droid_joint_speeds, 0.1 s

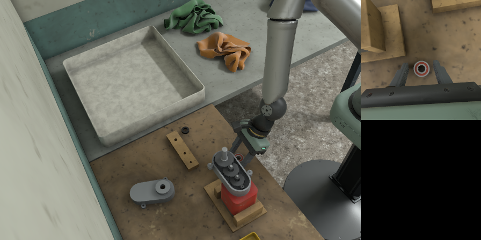R joints 58 47 42 136 39 -26 110, 459 -127 19, 45 -4 -89, -7 -100 1, 53. Torso joints 540. Camera 832 335 987, -23 -57 -79, -87 48 -9

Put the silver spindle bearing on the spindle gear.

[0.03, 0.01, -0.01, 0.00, -0.03, 0.02, -0.01, 0.88, 0.000]
